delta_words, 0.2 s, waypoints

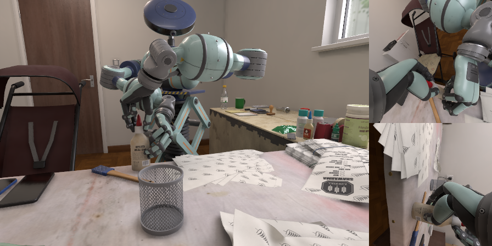R -116 207 599, -64 56 -53, 62 -5 -79, 22, tips 17 29 124, 24 65 125, 5 66 125, -10 43 56. L -133 132 595, 0 100 -2, 85 -1 -52, 16, tips 24 -32 123, 23 -64 125, 6 -62 125, -10 -43 56. Camera 260, 0 20 98, 100 1 0

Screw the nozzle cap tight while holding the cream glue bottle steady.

R right 0 tipaway 0 close 15t500525491i497482493m500488495r500500500 L right 2 ccw 18 close 14t489475490i498515494m500511495r500500500
